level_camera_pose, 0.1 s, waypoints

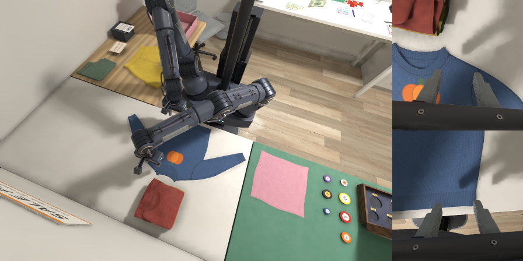R -66 800 535, 0 100 0, -94 0 35, 48. L -156 804 269, 0 100 -1, -93 0 35, 48. Base. Camera 864, 5 87 48, 100 -6 0
R483700384500600500406500535048 L461701317500600499407500535048 B500500500

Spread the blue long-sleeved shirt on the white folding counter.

R485702384500600500406500535048 L460703318500600500406500535048
